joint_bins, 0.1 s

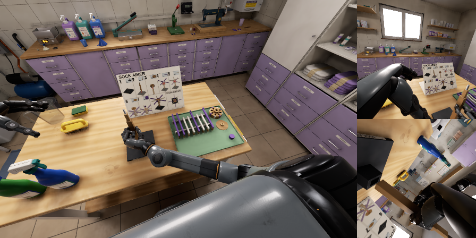R joints 9 21 -52 91 -98 -19 30, 531 69 185, 100 -5 -1, 5 100 -1, 16, tips 17 31 123, 25 64 125, 6 64 124, -14 43 57. L joints -6 72 17 114 107 -52 18, 539 333 378, 7 -69 -72, -99 7 -16, 96, tips 17 13 122, 29 -106 123, 6 -107 125, -18 -107 121. Torso joints 847. Base. Head -20 52. Camera 121 -26 716, 58 -21 -78, -34 -94 0

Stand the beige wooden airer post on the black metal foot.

129 129 126 126 126 126 132 4 128 128 128 128 128 128 128 128 128 128 128 128 128 128 128 128 128 128 128 255 128 128 128 128 128 128 128 128 128 128 128 128 128 128 128 128 128 128
